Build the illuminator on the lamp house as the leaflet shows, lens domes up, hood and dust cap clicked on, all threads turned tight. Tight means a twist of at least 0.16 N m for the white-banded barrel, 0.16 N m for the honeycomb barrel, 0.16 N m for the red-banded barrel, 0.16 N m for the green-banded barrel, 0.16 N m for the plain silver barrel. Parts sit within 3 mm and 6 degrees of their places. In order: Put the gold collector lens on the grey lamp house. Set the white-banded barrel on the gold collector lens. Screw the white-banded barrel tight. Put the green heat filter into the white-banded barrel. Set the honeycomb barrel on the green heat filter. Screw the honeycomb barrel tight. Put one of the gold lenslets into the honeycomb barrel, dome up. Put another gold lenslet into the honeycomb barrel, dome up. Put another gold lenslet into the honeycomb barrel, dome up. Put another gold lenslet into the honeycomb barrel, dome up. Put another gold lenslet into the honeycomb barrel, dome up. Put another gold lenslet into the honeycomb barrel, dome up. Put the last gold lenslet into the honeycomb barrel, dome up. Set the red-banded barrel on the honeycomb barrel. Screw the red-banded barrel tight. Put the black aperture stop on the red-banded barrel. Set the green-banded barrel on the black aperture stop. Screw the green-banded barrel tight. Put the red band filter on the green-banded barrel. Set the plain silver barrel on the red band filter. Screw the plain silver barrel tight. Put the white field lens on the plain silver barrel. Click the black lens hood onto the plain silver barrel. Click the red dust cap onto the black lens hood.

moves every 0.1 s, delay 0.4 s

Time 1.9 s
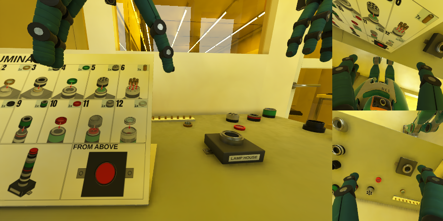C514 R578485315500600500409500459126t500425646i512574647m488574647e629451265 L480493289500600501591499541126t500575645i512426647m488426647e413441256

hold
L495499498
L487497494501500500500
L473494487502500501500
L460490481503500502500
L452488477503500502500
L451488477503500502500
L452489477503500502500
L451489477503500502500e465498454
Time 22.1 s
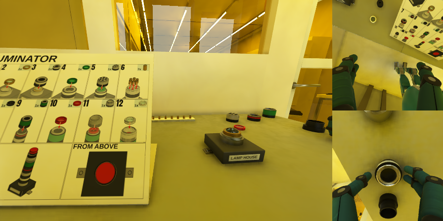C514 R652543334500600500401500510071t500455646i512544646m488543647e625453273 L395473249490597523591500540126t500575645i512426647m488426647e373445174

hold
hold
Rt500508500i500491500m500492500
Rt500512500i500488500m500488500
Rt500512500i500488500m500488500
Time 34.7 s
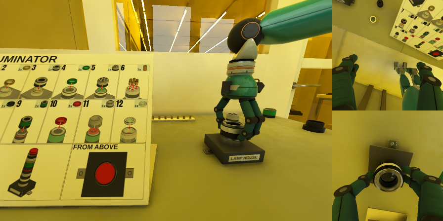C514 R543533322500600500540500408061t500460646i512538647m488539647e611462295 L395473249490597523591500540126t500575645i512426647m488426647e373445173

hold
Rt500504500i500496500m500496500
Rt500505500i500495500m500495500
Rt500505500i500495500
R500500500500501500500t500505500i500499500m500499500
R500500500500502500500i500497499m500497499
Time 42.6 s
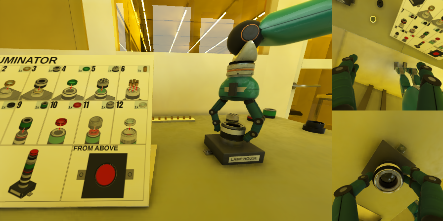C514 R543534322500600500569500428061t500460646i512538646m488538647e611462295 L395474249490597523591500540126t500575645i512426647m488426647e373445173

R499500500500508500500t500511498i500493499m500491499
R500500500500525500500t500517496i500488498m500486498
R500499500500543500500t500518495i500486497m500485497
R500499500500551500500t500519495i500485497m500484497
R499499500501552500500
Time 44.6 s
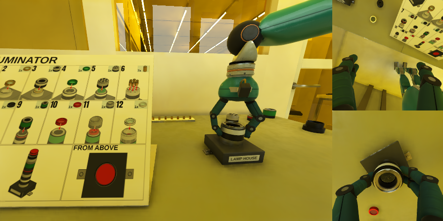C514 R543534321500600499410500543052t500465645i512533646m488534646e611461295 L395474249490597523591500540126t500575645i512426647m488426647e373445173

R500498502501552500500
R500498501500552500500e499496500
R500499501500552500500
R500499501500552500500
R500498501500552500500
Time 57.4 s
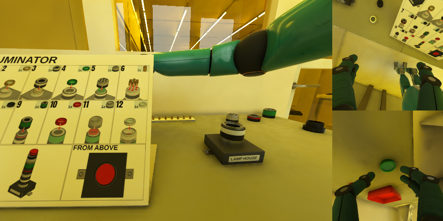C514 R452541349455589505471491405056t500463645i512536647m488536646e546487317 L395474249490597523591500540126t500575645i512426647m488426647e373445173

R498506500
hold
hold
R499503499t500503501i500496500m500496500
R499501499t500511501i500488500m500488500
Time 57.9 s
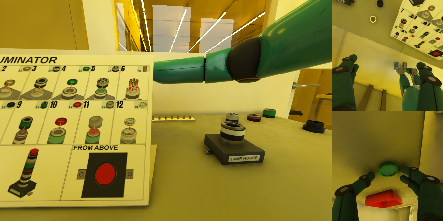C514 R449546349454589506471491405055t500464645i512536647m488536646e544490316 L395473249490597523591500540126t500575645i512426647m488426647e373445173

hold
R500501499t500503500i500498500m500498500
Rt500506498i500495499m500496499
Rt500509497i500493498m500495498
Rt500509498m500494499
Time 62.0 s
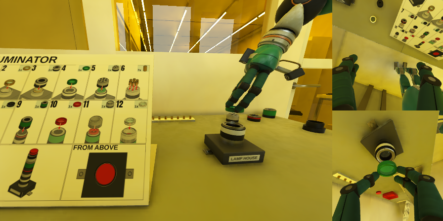C514 R542516322456589508466491406034t500473645i512527647m488522646e623447271 L395473249490597523591500540126t500575645i512426647m488426647e373445173

R500510500
R500507500
R500505500
R501503500
Rt500505499m500499500
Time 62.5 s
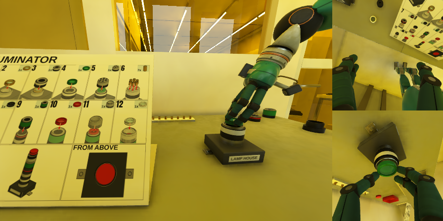C514 R542524322455589508466491406034t500473645i512527647m488522646e623448273 L395473249490597523591500540126t500575645i512426647m488426647e373445173

Rt500506499i500492499
Rt500507499i500491499m500498500
R500500500t500508498i500490498
Rm500498500
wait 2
R500500500
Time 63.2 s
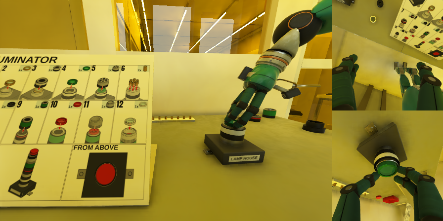C514 R542525322455589508466491406034t500474645i512528647m488521646e623449274 L395474249490597523591500540126t500575645i512426647m488426647e373445173

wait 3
Rt500506499
Rt500503499i500495499
Rt500499500i500501500
Rt500498500i500502500m500502500
Rt500497500i500503500m500504500
Rt500496500i500504500m500505500
Rt500493500i500507500m500512501
Ri500504500m500511501
Ri500502500m500509501
hold
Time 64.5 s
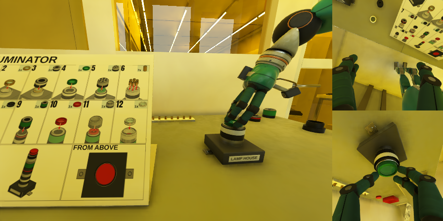C514 R542525322456589508466491406037t500471645i512530647m488521646e623449274 L395473249490597523591500540126t500575645i512426647m488426647e373445173

hold
hold
R504494499m500501500
R508486499500499499500
R509476502500497494500
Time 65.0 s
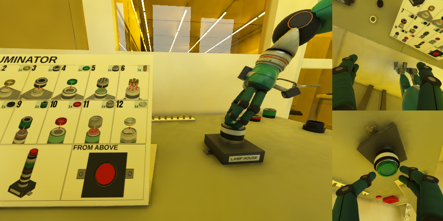C514 R542525322456589508466491406052t500465645i512535647m488533647e623449274 L395473249490597523591500540126t500575645i512426647m488426647e373445173

R509470506500495489500
R505475509500496489500
R501484509500497492500
R500492506
hold
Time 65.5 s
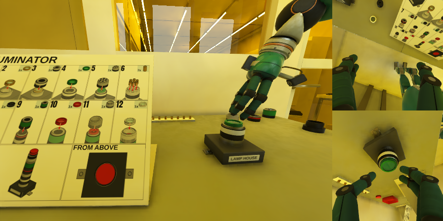C514 R546515323463593506470494405052t500465645i512535647m488534647e623447272 L395473249490597523591500540126t500575645i512426647m488426647e373445173

R500500500500500499500
hold
hold
hold
B500498501
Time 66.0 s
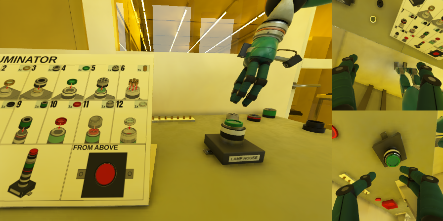C514 R547511326470595505472497404052t500465645i512535647m488534647e622449276 L395473249490597523591500540126t500575645i512426647m488426647e373445173

B500495502
B500492504
B500489506
B500485508
B500482510
B500479511
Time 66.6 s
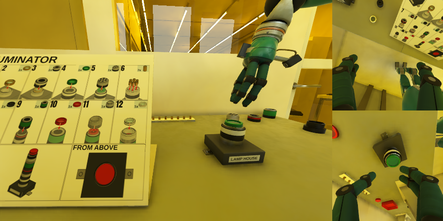C514 R547511326471595505472497404052t500465645i512535647m488534647e622449276 L395474249490597523591500540126t500575645i512426647m488426647e374445173

B500477512
B500474513
B500472515
B500470516
B500468517
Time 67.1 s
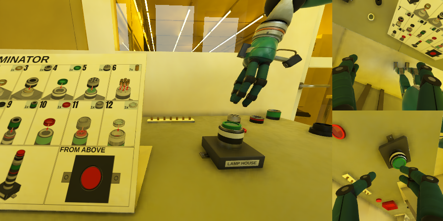C514 R547511326471595505472497404052t500465645i512535647m488534647e623449277 L395473249490597523591500540126t500575645i512426647m488426647e375445173

B500466518
B500464519
B500463519
B500462520
B500462520
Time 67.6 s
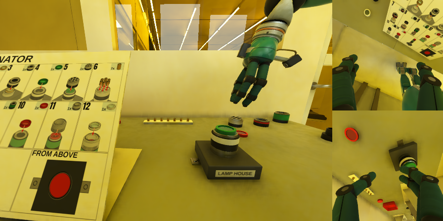C514 R547511326471595505472497404052t500465645i512535647m488534647e623449278 L395473249490597523591500540126t500575645i512426647m488426647e375445173

B500462520
B500462520
B500462520
R500500500 B500463520
B500464520
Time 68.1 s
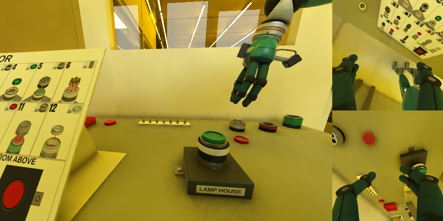C514 R547511326471595505472497404052t500465645i512535647m488534647e622449276 L395473249490597523591500540126t500575645i512426647m488426647e373445173

B500465519
B500466517
B500468516
B500470516
B500472515
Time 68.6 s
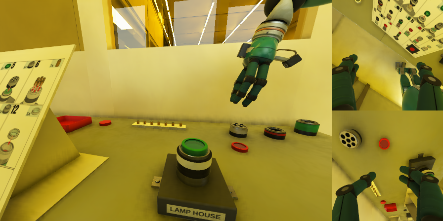C514 R547511326471595505472497404052t500465645i512535647m488534647e623449278 L395473249490597523591500540126t500575645i512426647m488426647e375445173

B500475513
B500478512
B500480511
B500483509
B500486507
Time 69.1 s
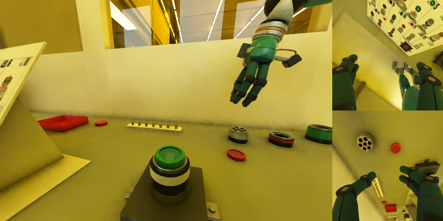C514 R547511326471595505472497404052t500465645i512535647m488534647e622449277 L395473249490597523591500540126t500575645i512426647m488426647e375445173

B500489505
B500493504
B500496502
hold
hold
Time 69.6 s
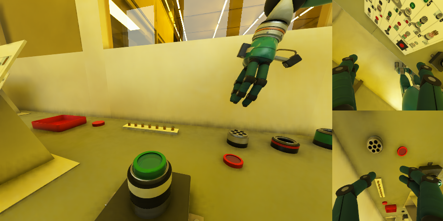C514 R547511326471595505472496404052t500465645i512535647m488534647e622449276 L395473249490597523591500540126t500575645i512426647m488426647e373445173

R502505502500499498500t500497500i500503500m500504500
R505511504500498495500t500490500i500509500m500510500
R508519507499496490500m500510500
R510524510499494487500
R511527511498493486500
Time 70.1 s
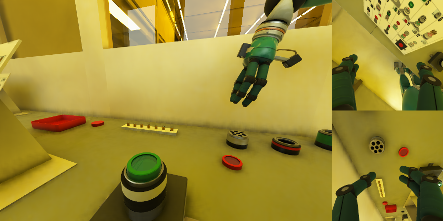C514 R547511326471595505472497404052t500465645i512535647m488534647e622449276 L395473249490597523591500540126t500575645i512426647m488426647e373445173

R511527510498494486500
R509521508499495489500
R506513505500497493500
R503506502
R501501500500500499500
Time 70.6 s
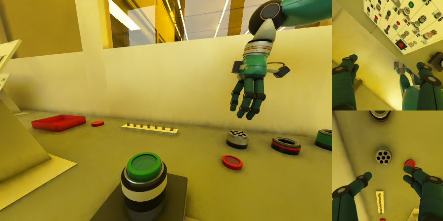C514 R552523330491600501481499402071t500455645i512543647m488544647e617460288 L395473249490597523591500540126t500575645i512426647m488426647e373445173

hold
hold
hold
R499509499
R499518499500499500500
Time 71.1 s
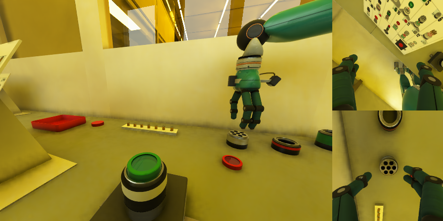C514 R555528332500600500485500401071t500455645i512543647m488544647e616462290 L395473249490597523591500540126t500575645i512426647m488426647e373445173

R500521499
R501521499
R500521499
R500520500
R500515500
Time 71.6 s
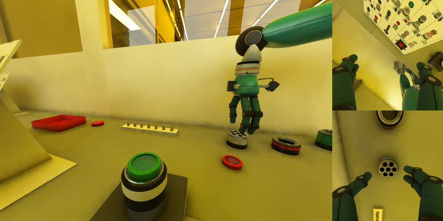C514 R555534332500600500486500401071t500455645i512543647m488544647e616465291 L395473249490597523591500540126t500575645i512426647m488426647e373445173

R500511500
R500507500
R500505500
hold
hold
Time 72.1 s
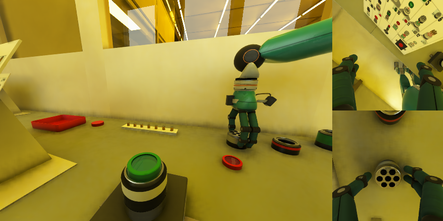C514 R555544332500600500486500401071t500455645i512543647m488544647e615468292 L395473249490597523591500540126t500575645i512426647m488426647e373445173

hold
Rt500509500i500492500m500492500
Rt500512500i500488500m500488500
Rt500512500i500488500m500488500
Rt500502500i500498500m500498500
Rt500506499i500496499m500497499
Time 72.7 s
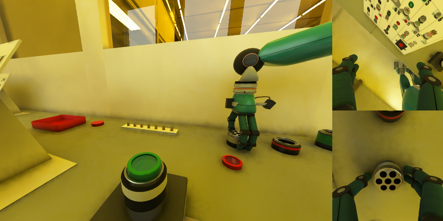C514 R555545332500600500486500401069t500457645i512542647m488543647e615469292 L395473249490597523591500540126t500575645i512426647m488426647e373445173

Rt500512497i500492498m500492498
Rt500515497i500489498m500489498
hold
Rt500517496i500487497m500487498
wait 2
R499491499500498500500
R496481496500496500500
R485473487500489500500
R474469477500481500500
